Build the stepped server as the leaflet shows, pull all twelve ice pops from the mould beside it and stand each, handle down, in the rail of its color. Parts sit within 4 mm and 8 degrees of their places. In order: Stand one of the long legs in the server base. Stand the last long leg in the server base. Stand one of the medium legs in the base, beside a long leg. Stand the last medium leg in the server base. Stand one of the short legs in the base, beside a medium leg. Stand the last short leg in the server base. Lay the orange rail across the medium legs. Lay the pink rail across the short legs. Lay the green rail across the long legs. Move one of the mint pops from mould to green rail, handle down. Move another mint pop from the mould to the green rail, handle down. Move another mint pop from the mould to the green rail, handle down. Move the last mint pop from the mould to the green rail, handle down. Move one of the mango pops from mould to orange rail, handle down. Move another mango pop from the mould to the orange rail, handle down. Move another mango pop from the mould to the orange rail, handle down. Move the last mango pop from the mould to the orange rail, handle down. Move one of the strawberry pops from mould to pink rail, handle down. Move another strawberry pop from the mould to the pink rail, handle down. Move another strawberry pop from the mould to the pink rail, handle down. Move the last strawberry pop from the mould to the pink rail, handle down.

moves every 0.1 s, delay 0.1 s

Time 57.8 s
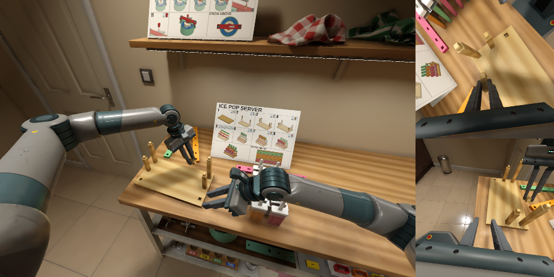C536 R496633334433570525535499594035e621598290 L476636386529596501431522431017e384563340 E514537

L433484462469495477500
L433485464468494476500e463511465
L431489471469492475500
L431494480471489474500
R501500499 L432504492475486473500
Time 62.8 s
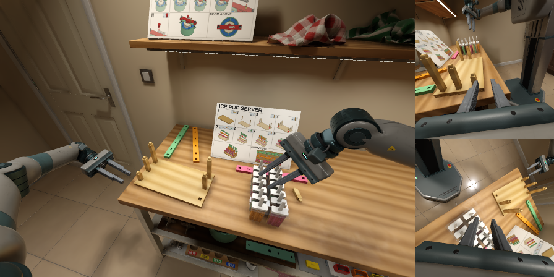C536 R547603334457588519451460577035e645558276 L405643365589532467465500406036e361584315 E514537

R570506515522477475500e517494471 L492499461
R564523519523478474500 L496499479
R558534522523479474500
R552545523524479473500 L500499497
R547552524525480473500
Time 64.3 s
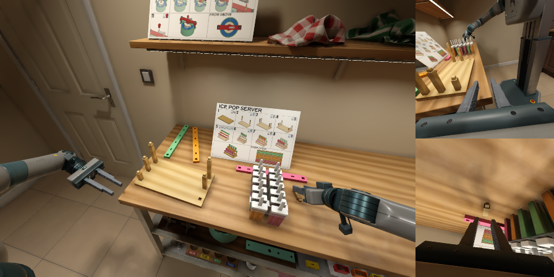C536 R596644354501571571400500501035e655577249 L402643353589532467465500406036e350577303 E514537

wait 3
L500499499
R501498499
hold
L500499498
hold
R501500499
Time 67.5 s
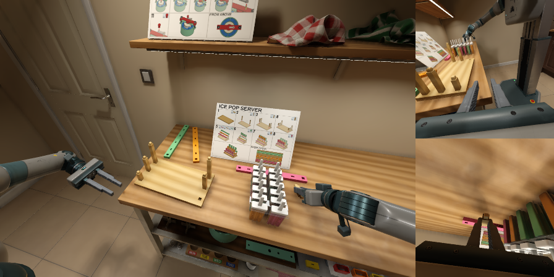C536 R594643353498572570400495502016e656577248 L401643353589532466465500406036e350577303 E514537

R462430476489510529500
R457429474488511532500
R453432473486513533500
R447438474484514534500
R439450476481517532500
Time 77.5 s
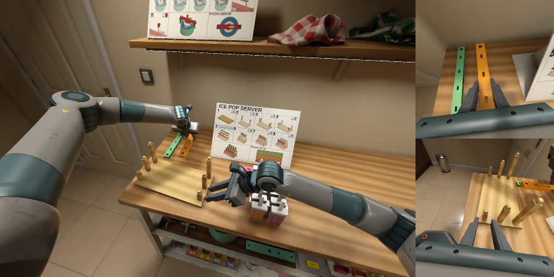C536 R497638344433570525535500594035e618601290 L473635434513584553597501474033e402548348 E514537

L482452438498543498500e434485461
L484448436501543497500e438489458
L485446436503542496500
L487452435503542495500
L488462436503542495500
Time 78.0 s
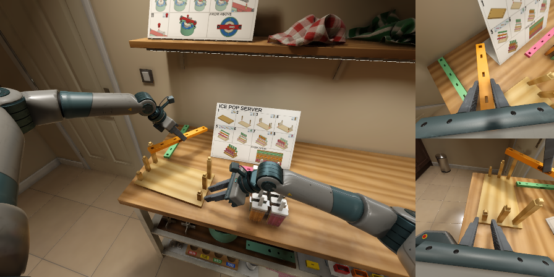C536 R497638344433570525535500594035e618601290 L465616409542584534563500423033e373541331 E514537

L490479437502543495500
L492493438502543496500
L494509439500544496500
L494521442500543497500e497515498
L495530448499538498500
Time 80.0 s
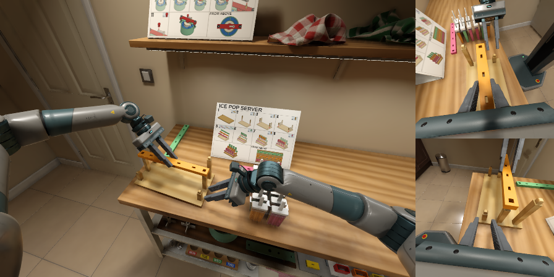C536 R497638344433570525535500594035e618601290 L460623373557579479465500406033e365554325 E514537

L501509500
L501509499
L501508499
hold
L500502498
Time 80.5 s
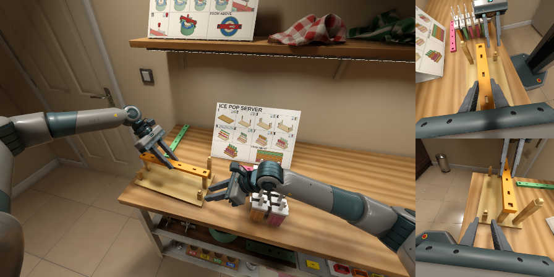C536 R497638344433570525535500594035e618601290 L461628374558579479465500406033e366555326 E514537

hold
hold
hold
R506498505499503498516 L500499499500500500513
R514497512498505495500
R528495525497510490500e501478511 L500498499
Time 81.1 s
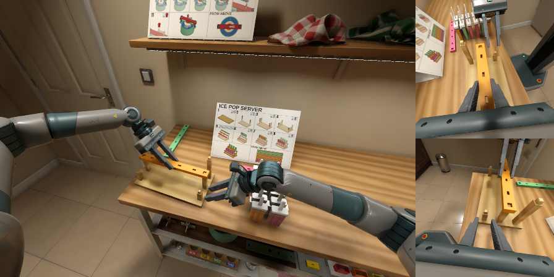C536 R498638344434571525535500594047e618601290 L461628373558579479465500406045e366556326 E514537

R540494537496514487500e500470515 L500496500
R550491547496514486500 L498492500
R555488552496511487500 L493487501
R557484554497505490500 L480478505
R556481554497501493500 L466471509
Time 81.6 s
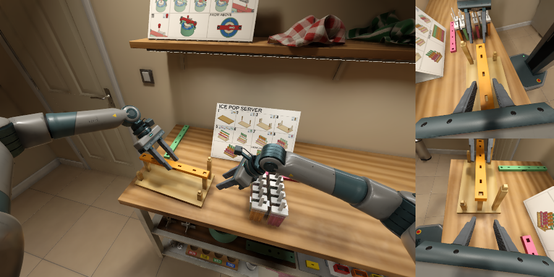C536 R514636360451582530550498586051e619590295 L460627374558579478465500406046e365555325 E514537

R555479554498497496500 L450467512
R554478553499494497500 L440466514e487489485
R554479552499492498500 L438468514e490489489
R555480551499491499500 L443471514
R557484546499490499500 L456477510500500501500
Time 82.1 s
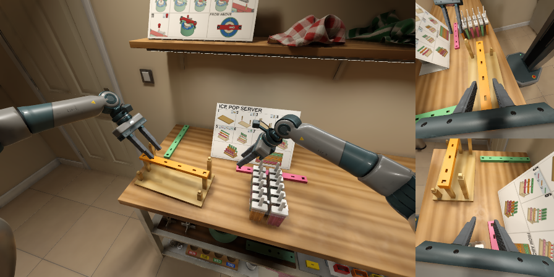C536 R538628383456586525546498589051e620579299 L439614380558578479465501406046e359551319 E514537

R559489539499489498500 L470484507
R555499521498489496500 L485491502
R550510502498490493500
R542525479497492491500
R536535463497493489500
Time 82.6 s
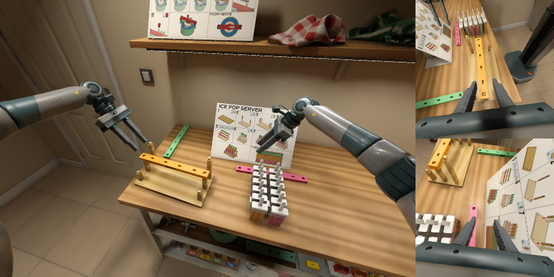C536 R561625397455588515531500595051e615572305 L426608383558579479465500406046e357550316 E514537

R528541457497495490500
R521541463498496492500
R512535476
R506526488499498498500
R501515496
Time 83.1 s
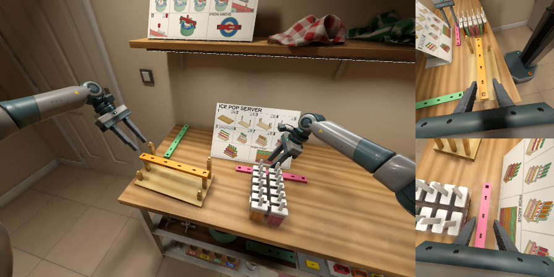C536 R573641384466594509524500597051e623578297 L426607383558579479465500406046e357550317 E514537

hold
hold
R501499498
hold
hold
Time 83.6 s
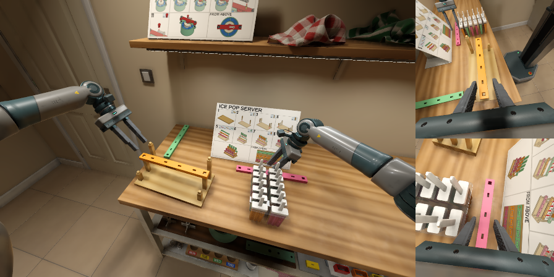C536 R573645383467594508523500597051e623579296 L426608383558579479465500406046e357550317 E514537

hold
R500504499
R500509499500501500500
R501516499
R501519499
R501518499
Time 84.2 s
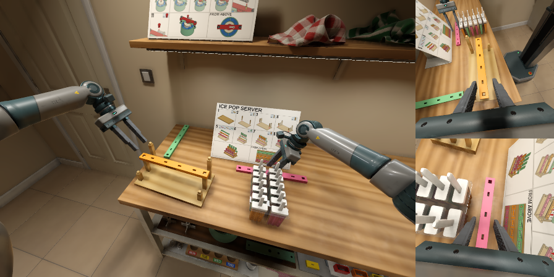C536 R573648383467594508524500597051e623581296 L426608383558579479465500406046e357550317 E514537

R500515498
R500509498
hold
hold
hold
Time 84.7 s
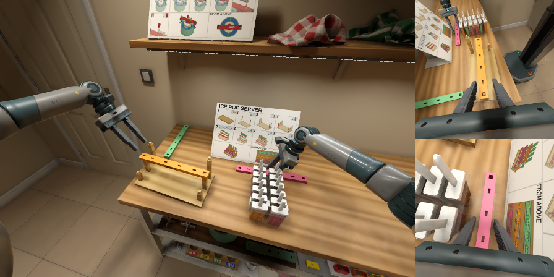C536 R573654382467594508524500597051e622584296 L426608383558579479465500406046e357550317 E514537

R501499499500500500460
R501499499500500500460
R500499499500500500467
hold
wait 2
R501491499
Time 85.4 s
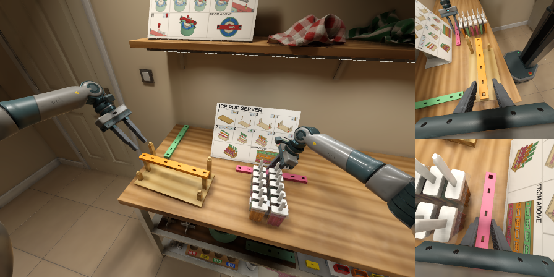C536 R573654383467594508524500597033e622584296 L426608383558579479465500406046e357550317 E514537

R500482499
R496468503500498501500
R489457507500496503500
R477450517499492505500
R466447523499489506500
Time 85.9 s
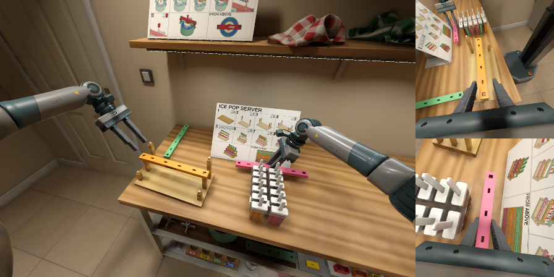C536 R571644384465593507521501598033e622580297 L426608383558579479465500406046e357550317 E514537

R452450522500488506500
R443454514502490504500
R435459502505493502500
R431463492506495499500
R429468485507498498500
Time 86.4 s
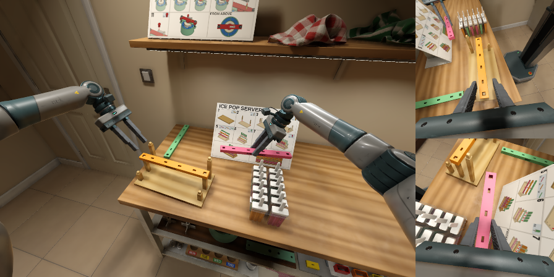C536 R549624391459591503507500600033e608570309 L426608383558579479465500406046e358550316 E514537

R427471481507499497500
R427475478507501496500
R427476476508501496500
R428478474507502496500
R428481472507503496500
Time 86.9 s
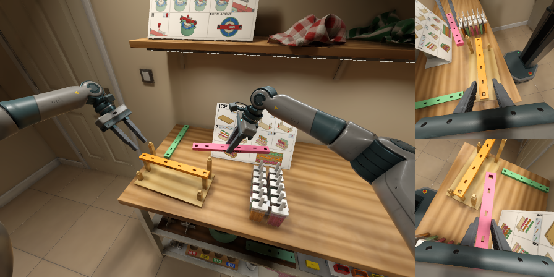C536 R517613384465593513506488599033e601565314 L426608383558579479465500406046e358550317 E514537

R427484471506503496500
R427489470505504497500
R427495469502505498500
R427502468500507499500
R429513467497509501500
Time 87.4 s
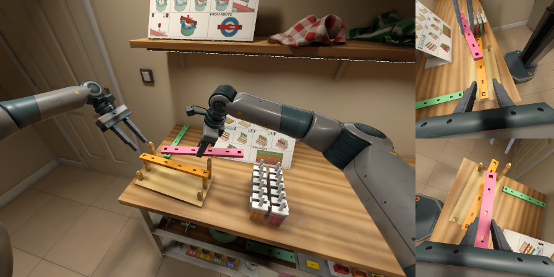C536 R485608372471593521512481598033e584558321 L426608383558579479465500406046e358550317 E514537

R431523467494511503500
R435534467491512505500
R440541468489513506500
R450543472489511505500
R462541478491509504500
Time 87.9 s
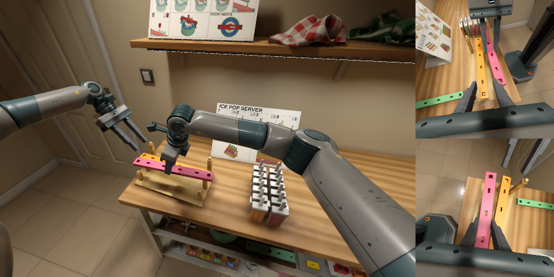C536 R457621359470594516529493596033e560565324 L427608383558579479465500406046e358550317 E514537

R478534486495505503500
R490526493
R499515497
R501506499
hold
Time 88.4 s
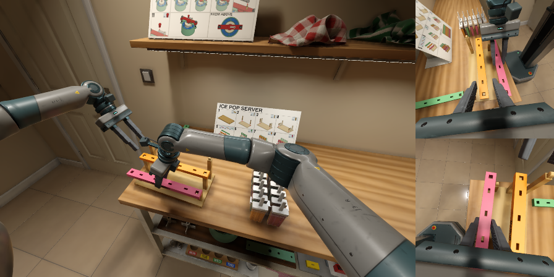C536 R449634355468594512535500594033e552575322 L427608383558579479465500406046e358550317 E514537

hold
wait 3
R501498498500501500500
hold
R501498498
hold
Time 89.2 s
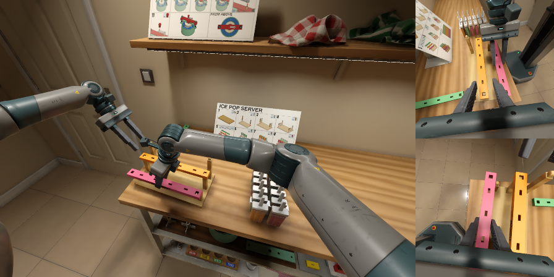C536 R449634355468594512535500594033e552575322 L427608383558579479465500406046e358550317 E514537

hold
R504499505
R506499511
R508500515
R507500514
R506502510
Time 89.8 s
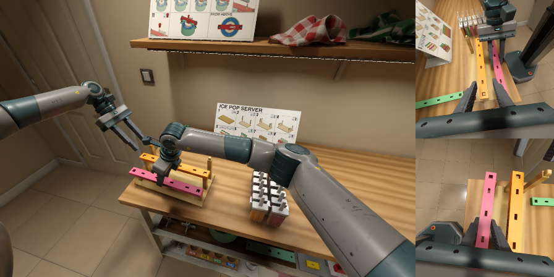C536 R450634358468594512535500594033e553575322 L427608383558579479465500406046e358550317 E514537

R504504506
R502507502
R501509500
R501509499
R501508498
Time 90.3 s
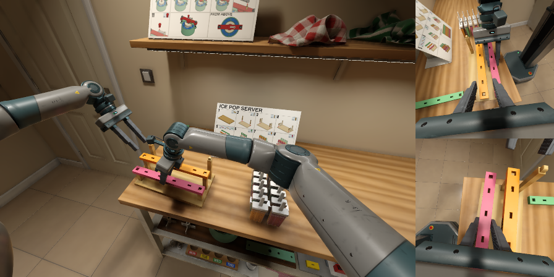C536 R451637361468594512535500594033e553576322 L427608383558579479465500406046e358550317 E514537

hold
hold
hold
R501499499500500500513 L506501503501496501506
L513504509501491502500
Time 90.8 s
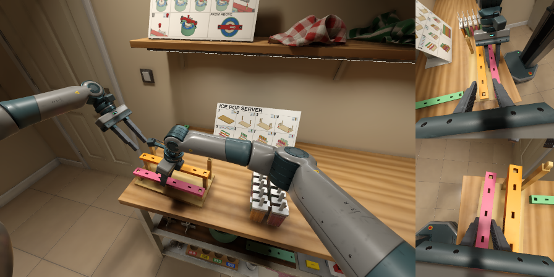C536 R451639361468594512535500594033e553578322 L427608383558579479465500406046e358550317 E514537

R501498499 L526511520503481504500
R501497498 L537516529504473506500
R502493498 L544522538505465507500
R504488497 L546524544506461507500e516495518
R505476497 L539528550506458505500e519494520
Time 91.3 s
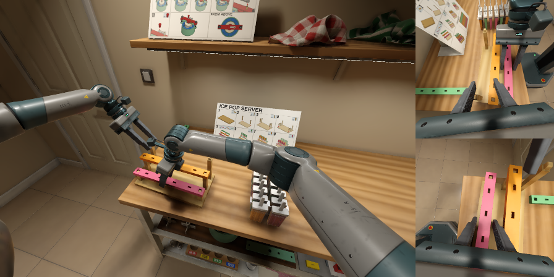C536 R452638361468594512535500594046e553577322 L438613392556583498493502400052e360550318 E514537

R506464497 L530530555507457503500
R504455497 L516533560506457500500
R502453498 L507533565506457498500
R500462498 L501531569505457495500
R500473498 L501527572504457494500
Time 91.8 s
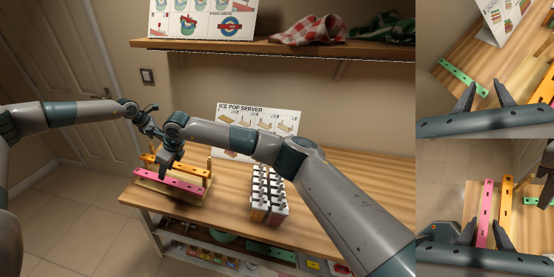C536 R453624360468594512535500593046e555569323 L449627416541584535552510415052e369548328 E514537

R501485499 L504520575503457492500
L507516575502459492500e561515540
L507515566502464492500e561517535
L506517551501472494500
L502519530501482496500
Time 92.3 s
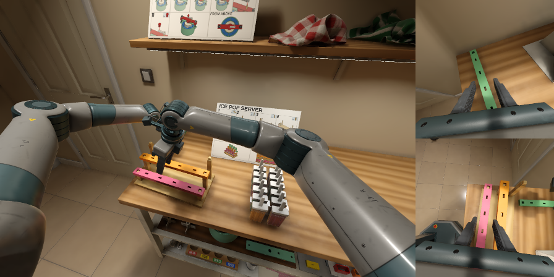C536 R453617360468594512535500594046e554565324 L451637447522580556591503460052e390553343 E514537

L500519514
L498513503
R500499498
hold
hold
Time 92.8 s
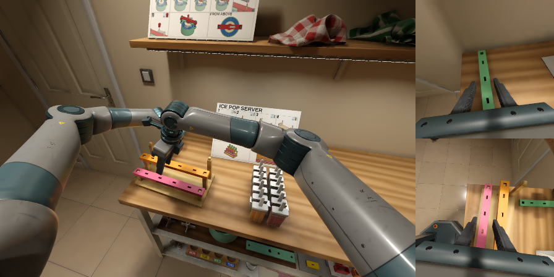C536 R453617360468594512535500594046e554565324 L451644455516579559597499475052e399559347 E514537

hold
hold
L501504498
L502509498
L502516498500500501500
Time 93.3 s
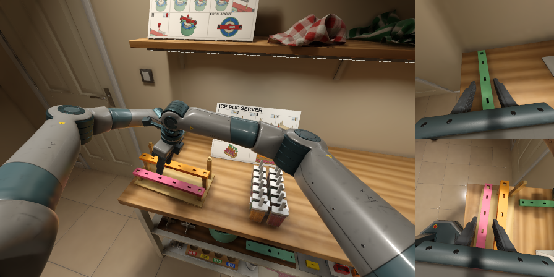C536 R453618360468594512535500594046e554565324 L451644455516579560597500475052e399559347 E514537

L502519498
L501518498
L501515498
L501508498
L501503498
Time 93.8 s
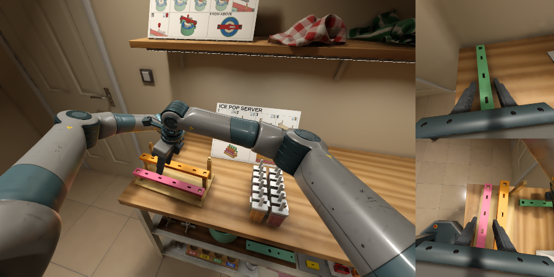C536 R453618360468594512535500594046e554565324 L452652455515579559597500475052e402564347 E514537

hold
hold
L501498498500500500460
L501498498500500500460
L501498498500500500467
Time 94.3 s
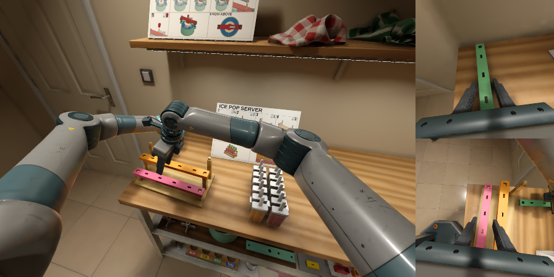C536 R453618360468594512535500594046e554565324 L452653455515579559597501475033e402564347 E514537

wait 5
L501497497
hold
hold
hold
R499499493 L501489498
R497499485 L500480497500501500500
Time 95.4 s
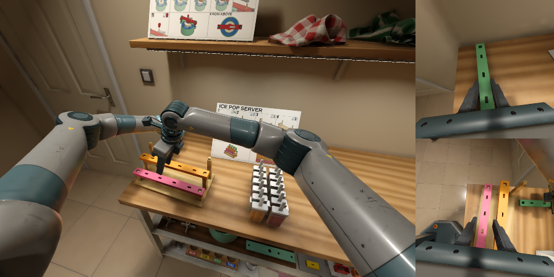C536 R453618360468594512535500594046e554565324 L452653455515579559597500475033e402564347 E514537

R493499470 L496464491501507503500
R490498457 L490453482501514506500e474472491
R488498448e497501500 L482447471501525510500e461467483
R487498447e493506499 L478448462500533513500
R490499457 L479452455499539514500
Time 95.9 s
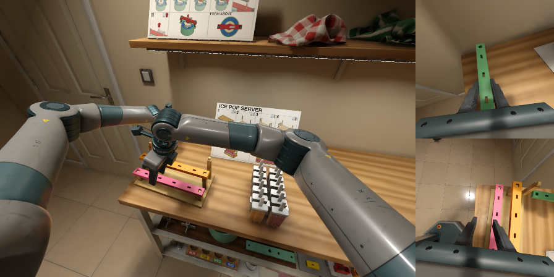C536 R449617345468594512535500594046e554565324 L448637449520580557590508457033e393555344 E514537

R493499470 L485455450498542513500
R498500484 L499458444497543510500
L513460439495543506500
L531463433492542501500
L544467429489541498500
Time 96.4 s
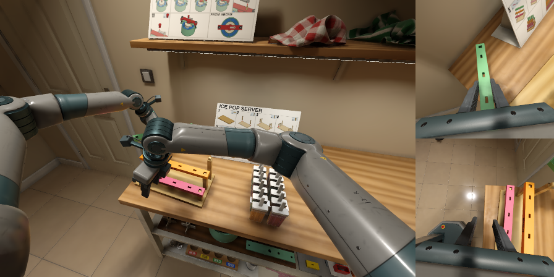C536 R447618336468594512535500594046e552567324 L445620427536586537547518414033e375546333 E514537

L551470425488540495500
L549473423488540493500
L538478422490539491500
L524483425492538489500e496508497
L511493437495532490500
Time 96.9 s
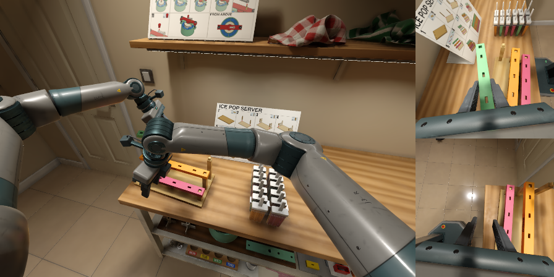C536 R447618336468594512535500594046e552567323 L463609396553585497492502400033e373546332 E514537

L504503452497524492500
L502513471498514495500
L502518485
L501514495
L501507498
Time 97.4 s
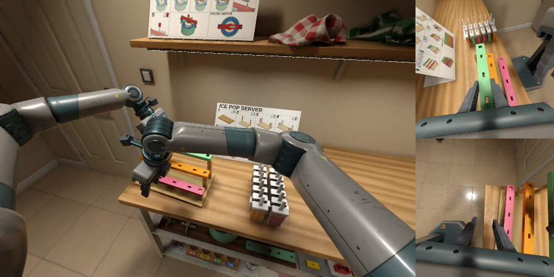C536 R447617336468594512535500594046e552566324 L464611381557579479465500406033e371550330 E514537

hold
hold
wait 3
L501499499
L501499500
hold
